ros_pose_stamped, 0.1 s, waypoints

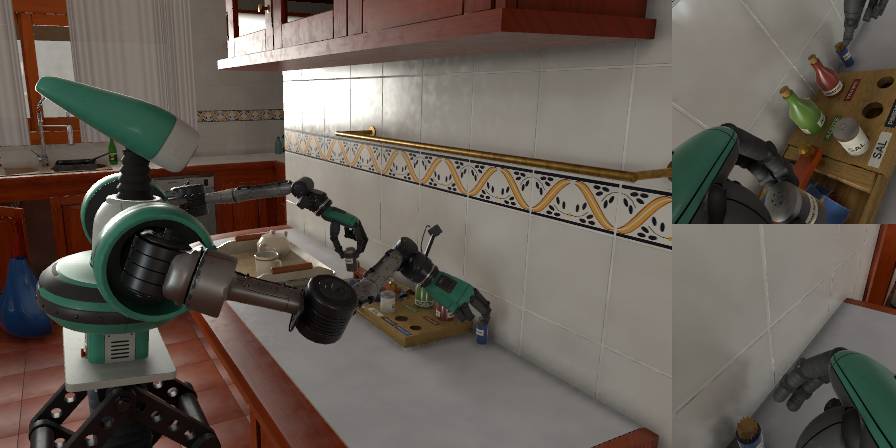R 734 -189 87, 59 13 -79, 25 -97 3, 46, tips 15 16 124, 24 77 125, 6 77 125, -10 40 66, -22 39 59. L 601 166 155, 12 -10 -99, -80 59 -16, 23, tips 15 -26 124, 24 -64 125, 5 -64 125, -10 -43 56, -22 -42 51. Base. Camera -87 -1137 591, 43 87 -23, 90 -45 -1
right_pose: {position: {x: 0.7338, y: -0.1892, z: 0.0871}, orientation: {x: -0.939, y: -0.125, z: -0.320, w: 0.029}}
right_gripper: {position: 0.0459}
right_thumb: {thumb_x: 0.0153, thumb_y: 0.0163, thumb_z: 0.1242}
right_index: {index_x: 0.0236, index_y: 0.0771, index_z: 0.1254}
right_middle: {middle_x: 0.0062, middle_y: 0.0773, middle_z: 0.1249}
right_ring: {ring_x: -0.0100, ring_y: 0.0402, ring_z: 0.0660}
right_little: {little_x: -0.0217, little_y: 0.0391, little_z: 0.0592}
left_pose: {position: {x: 0.6012, y: 0.1657, z: 0.1553}, orientation: {x: -0.449, y: 0.890, z: -0.072, w: 0.032}}
left_gripper: {position: 0.0235}
left_thumb: {thumb_x: 0.0149, thumb_y: -0.0257, thumb_z: 0.1240}
left_index: {index_x: 0.0235, index_y: -0.0645, index_z: 0.1253}
left_middle: {middle_x: 0.0052, middle_y: -0.0639, middle_z: 0.1245}
left_ring: {ring_x: -0.0098, ring_y: -0.0428, ring_z: 0.0558}
left_little: {little_x: -0.0219, little_y: -0.0420, little_z: 0.0507}
base: {forward: 0.0000, left: 0.0000, turn_left: 0.000}

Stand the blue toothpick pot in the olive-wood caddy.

right_pose: {position: {x: 0.7359, y: -0.1901, z: 0.0835}, orientation: {x: -0.938, y: -0.116, z: -0.325, w: 0.027}}
right_gripper: {position: 0.0462}
right_thumb: {thumb_x: 0.0153, thumb_y: 0.0168, thumb_z: 0.1242}
right_index: {index_x: 0.0235, index_y: 0.0768, index_z: 0.1253}
right_middle: {middle_x: 0.0062, middle_y: 0.0770, middle_z: 0.1247}
right_ring: {ring_x: -0.0099, ring_y: 0.0405, ring_z: 0.0657}
right_little: {little_x: -0.0211, little_y: 0.0390, little_z: 0.0586}
left_pose: {position: {x: 0.6012, y: 0.1662, z: 0.1557}, orientation: {x: -0.449, y: 0.890, z: -0.073, w: 0.032}}
left_gripper: {position: 0.0094}
left_thumb: {thumb_x: 0.0175, thumb_y: -0.0470, thumb_z: 0.1176}
left_index: {index_x: 0.0220, index_y: -0.0529, index_z: 0.1220}
left_middle: {middle_x: 0.0062, middle_y: -0.0549, middle_z: 0.1215}
left_ring: {ring_x: -0.0099, ring_y: -0.0422, ring_z: 0.0561}
left_little: {little_x: -0.0216, little_y: -0.0420, little_z: 0.0506}
base: {forward: 0.0001, left: -0.0007, turn_left: 0.000}
